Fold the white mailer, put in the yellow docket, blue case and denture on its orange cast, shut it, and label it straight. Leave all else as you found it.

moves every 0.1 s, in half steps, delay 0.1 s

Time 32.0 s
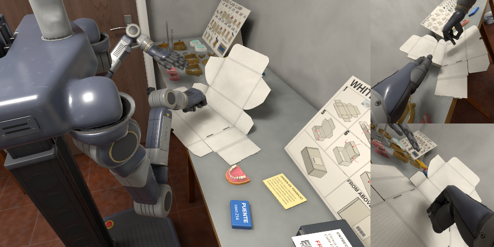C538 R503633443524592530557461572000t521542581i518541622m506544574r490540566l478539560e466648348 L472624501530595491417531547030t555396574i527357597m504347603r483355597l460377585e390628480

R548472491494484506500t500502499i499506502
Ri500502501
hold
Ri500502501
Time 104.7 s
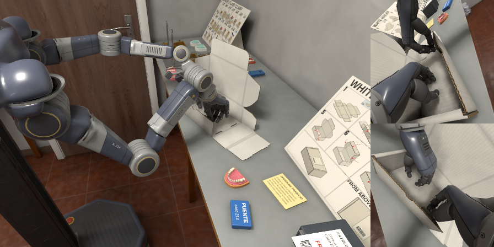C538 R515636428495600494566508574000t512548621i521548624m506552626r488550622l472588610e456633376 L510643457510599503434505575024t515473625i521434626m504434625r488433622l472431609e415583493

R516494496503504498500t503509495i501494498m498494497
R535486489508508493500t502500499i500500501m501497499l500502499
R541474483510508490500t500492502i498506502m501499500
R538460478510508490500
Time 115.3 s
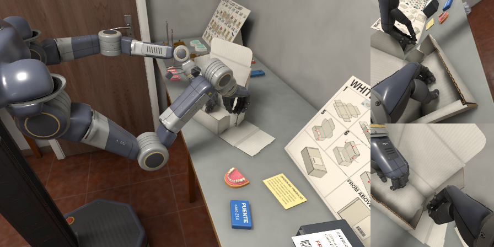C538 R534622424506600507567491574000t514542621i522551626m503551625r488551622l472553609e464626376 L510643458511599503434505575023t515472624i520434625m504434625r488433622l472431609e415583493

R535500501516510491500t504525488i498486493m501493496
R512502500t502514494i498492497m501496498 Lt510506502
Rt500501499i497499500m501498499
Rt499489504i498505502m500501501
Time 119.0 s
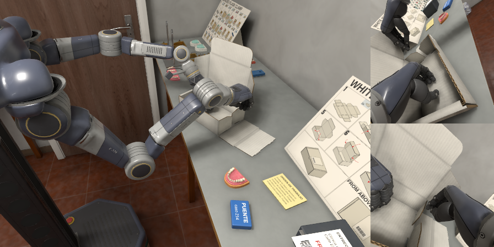C538 R539622426528591531571459557000t514553617i524549625m503549625r488552622l472554609e451637373 L510643457511599503434505575024t514472624i520434625m504434625r488433622l472431609e415583493

R470496420510502481500t496471504i502521503m499519502r500512500l500513500
R471496422511502480500t496477505i502514503m499512502r500508500l500508500
R471496425511502480500t499484501i500515501m500512500r500509500l501510500
R472496424510502481500t501495501i499506499m501505499r500507500
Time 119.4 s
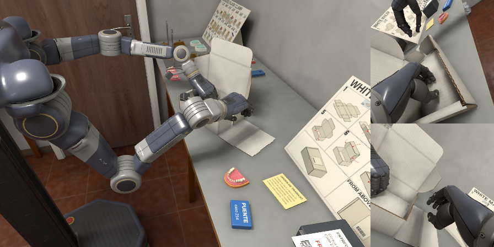C538 R533620409542583538564444552023t511527621i526567629m503564626r488563622l472565610e438644366 L510643457511599503434505575024t514472625i520434625m504434625r488433622l472431609e415583493

R471496422510502481500t502489501i499513499m501512499r500513500l501512500
R477498439508502486500t502490502i498510499m501511500r500512500l500512500
R490500474t502492501i498506498r500509500 Lt507507501
R498500497502500499500i497501499m500503500
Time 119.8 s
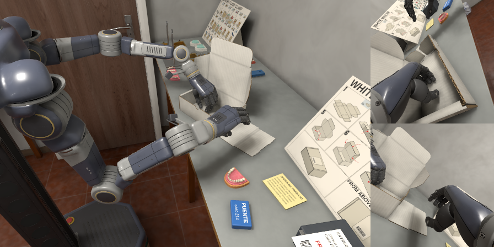C538 R529619395552575542558433547046t512517623i525579628m504576626r488576622l473578610e430647362 L510643457511599503434505575024t514472625i520434625m504434625r488433622l472431609e415583493

Ri498500499
Rt501500501
R507496512506506503500m500501500r500501500l500501500
R520486530521518509500
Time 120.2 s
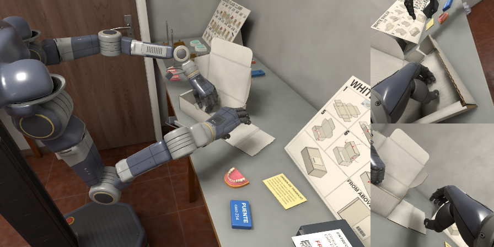C538 R529619395552574542558433546051t514513623i522580626m504579626r488580622l473581610e429648362 L510643457511599503434505575024t514473624i520434625m504434625r488433622l472431609e415583493

R528478544530528513500t501500500i499501499r500501500l500501500 Lt507506501
R531476549534530511500
R531476549534530511500t501499500m500501499r500501500l500501500
R530476548534530511500m500501500 Lt507505502
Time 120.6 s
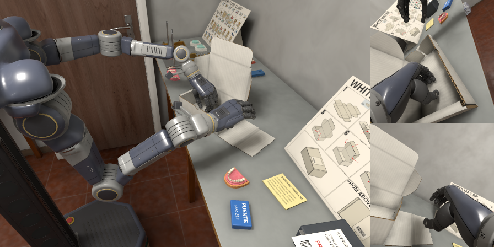C538 R535614405555568548570431517052t515513624i521581625m504580626r488581622l473583610e431647367 L510643457511599503434505575024t514473624i520434625m504434625r488433622l472431609e415583493

R530474548534530511500t500498500i500501500m500502500r500502500l500502500
R530474548534530511500t500499500
R530476548531530510500t500499500i500501500
R532480548528526509500i500501500
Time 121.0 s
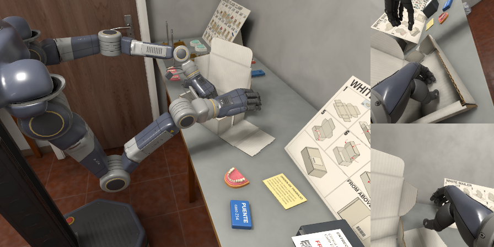C538 R542609415560561551576437484055t515512624i521582625m504582625r488583622l472585610e434644377 L510643457511599503434505575024t514472624i520434625m504434625r488433622l472431609e415583493

R535486545520518507500
R534494536509510504500
R537498520
R541498504
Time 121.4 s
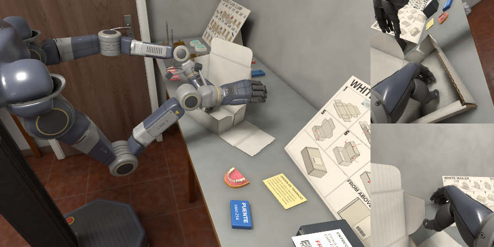C538 R549606424564557552576444468055t515512624i521582625m504582625r488583622l472585610e437640385 L510643457511599503434505575023t514472624i520434625m504434625r488433622l472431609e415583493

R546498499
R546500504
R544500512
R540502518
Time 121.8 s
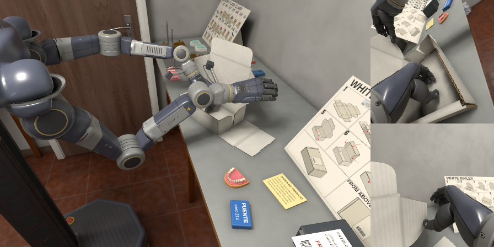C538 R558606425564558551576444468056t515511624i521582625m504582625r488583622l472585610e444636387 L510643457511599503434505575023t514472624i520434625m504434625r488433622l472431609e415583493

R536504523
R530504524 Lt507506502
R520502519
R508502509t501501501
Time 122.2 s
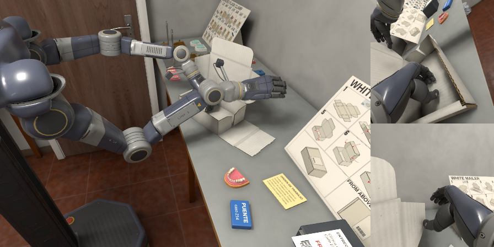C538 R567606430564558551577444468056t515510624i521582625m504582625r488583622l472585610e449631391 L510643457511599503434505575023t514472624i520434625m504434625r488433622l472431609e415583493

hold
hold
R491500492
R473498476t500501500
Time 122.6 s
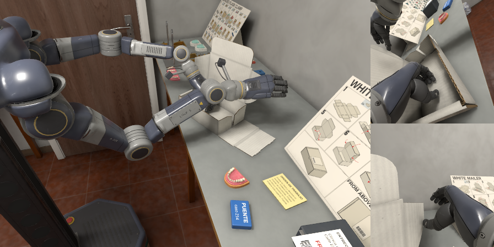C538 R567607431564557551576444468056t515511625i521582625m504582625r488583622l472585610e449631391 L510643457511599503434505575024t514472624i520434625m504434625r488433622l472431609e415583493

R454496464
R441496462t500500499 Lt507507501
R436502461496494498500
R435512454487486494500
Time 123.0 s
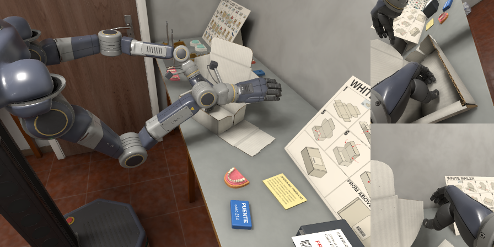C538 R558606424564557551576444468055t515512625i521582625m504582625r488583622l472585610e444636387 L510643457511599503434505575024t514472624i520434625m504434625r488433622l472431609e415583493

R441518449476480491500
R450522448470474487500
R456526451467470487500
R456526451467470487500
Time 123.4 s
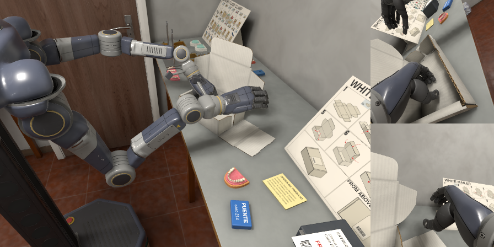C538 R544610412561562550574434492055t515512624i521582625m504582625r488583622l472585610e434645370 L510643457511599503434505575024t514473624i520434625m504434625r488433622l472431609e415583493

R456526451466470485500
R456526451466468485500 Lt507506502
R456524451467468487500
R456524451467470487500
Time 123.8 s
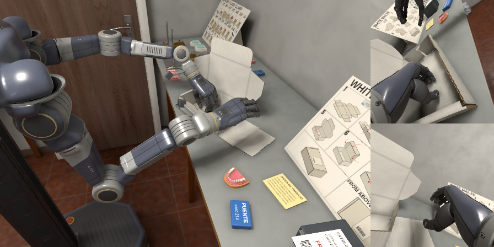C538 R536616402557567548566428522055t515512624i521582625m504582625r488583622l472585610e429647363 L510643457511599503434505575024t514473624i520434625m504434625r488433622l472431609e415583493

R467520463475476489500 Lt507506501
R486508483488488495500
hold
R500500500
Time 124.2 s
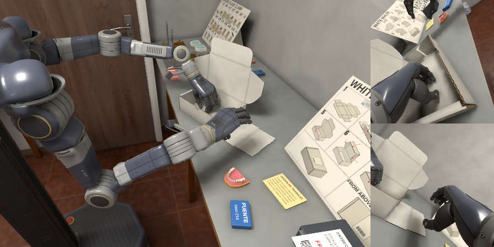C538 R529619395555570545555429544055t515512624i521582625m504582625r488583622l472585610e427648360 L510643457511599503434505575024t514473624i520434625m504434625r488433622l472431609e415583493

R500502500500500500500
Lt508505502
hold
Le497526499
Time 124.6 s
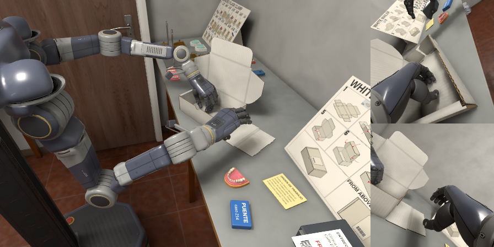C538 R529619395555570545555429544055t515512624i521582625m504582625r488583622l472585610e427648360 L510643457511599503434505575024t514472624i520434625m504434625r488433622l472431609e415583493

Le492544498
Le493552495
Le493552492
L492524498e493554488
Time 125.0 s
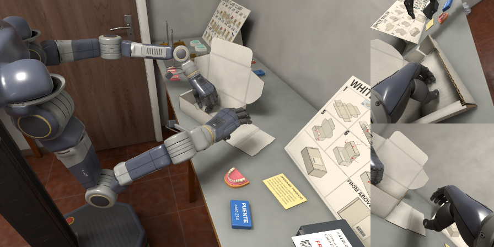C538 R529619395555570545555429544055t515512624i521582625m504582625r488583622l472585610e427648360 L510643457511599503434505575024t514472624i520434625m504434625r488433622l472431609e414588492

Le494552485
Le494552481
Le494552478
Le495550475
